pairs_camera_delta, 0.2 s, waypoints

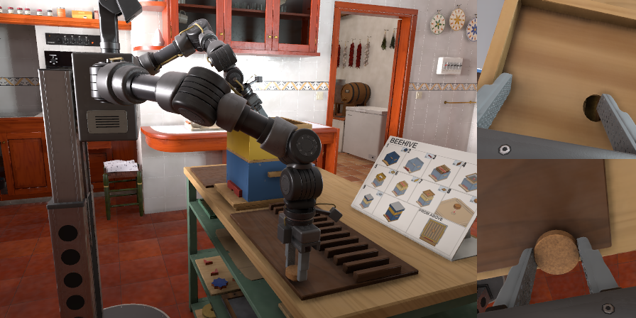R 133 255 802, -1 97 24, 34 23 -91, 44. L 96 -161 1388, 55 71 43, 34 28 -90, 92. Base. Camera 470, 1 -97 -23

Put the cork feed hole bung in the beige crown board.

R: position x=+0 y=-83 z=+1 rotation rx=-0.5 ry=-0.1 rz=+0.0 grip=-10 | L: position x=+9 y=-52 z=+40 rotation rx=+0.8 ry=+0.0 rz=+0.3 grip=-12 | base forward=+0 left=+0 turn_left=-0.1
